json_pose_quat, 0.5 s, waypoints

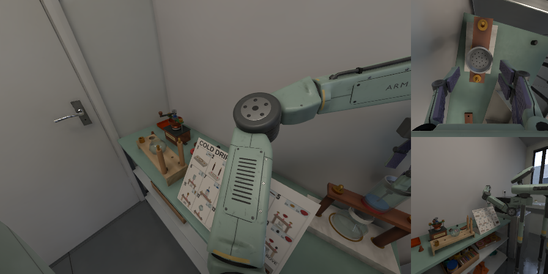R 644 -290 1083, -1 -11 -99, -100 6 0, 70. Base. Camera 235 38 1346, 73 36 -57, 44 -90 0
{"arm": {"position": [0.644, -0.290, 1.083], "rotation": [0.039, 0.686, -0.726, 0.037], "gripper": 0.070}, "base": [0.000, 0.000, 0.000]}

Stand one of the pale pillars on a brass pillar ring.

{"arm": {"position": [0.639, -0.102, 1.082], "rotation": [0.050, 0.774, -0.628, 0.061], "gripper": 0.060}}
